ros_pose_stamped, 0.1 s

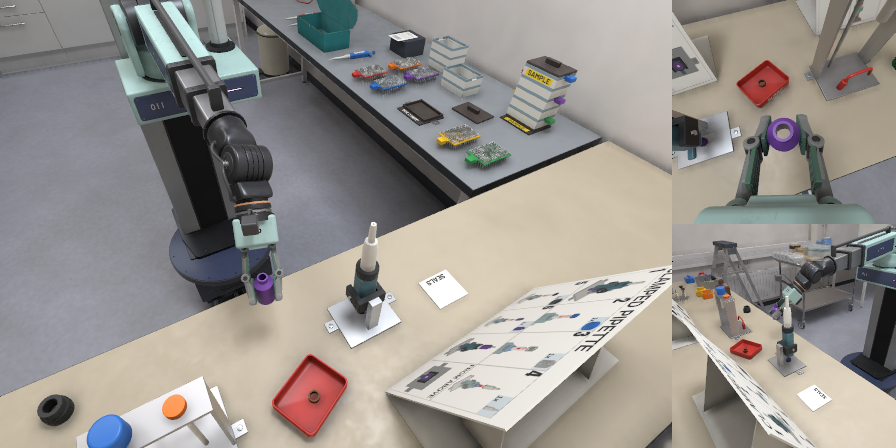R 792 -27 130, 70 -21 -68, -29 -96 0, 31. Base. Camera 1156 -105 681, -59 35 -72, 49 87 3
pose: {position: {x: 0.7915, y: -0.0269, z: 0.1295}, orientation: {x: 0.907, y: -0.132, z: 0.395, w: 0.058}}
gripper: {position: 0.0314}
base: {forward: 0.0000, left: 0.0000, turn_left: 0.000}

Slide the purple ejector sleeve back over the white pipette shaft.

pose: {position: {x: 0.8005, y: 0.0007, z: 0.1865}, orientation: {x: 0.909, y: -0.116, z: 0.396, w: 0.051}}
gripper: {position: 0.0000}
